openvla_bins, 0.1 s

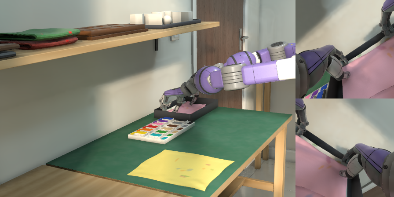R 196 12 2159, -24 89 39, -82 -40 41, 30, tips 14 25 124, 24 69 125, 6 70 125, -10 40 66. L 98 54 1999, -24 89 39, 81 40 -42, 29, tips 15 -25 124, 24 -69 126, 6 -69 125, -10 -41 66. Base. Camera 544, -3 -97 -23

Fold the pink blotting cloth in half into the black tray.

130 129 127 124 130 121 80 128 128 128 128 128 128 128 128 128 128 128 128 129 129 127 124 130 122 79 128 128 128 128 128 128 128 128 128 128 128 128 128 128 128
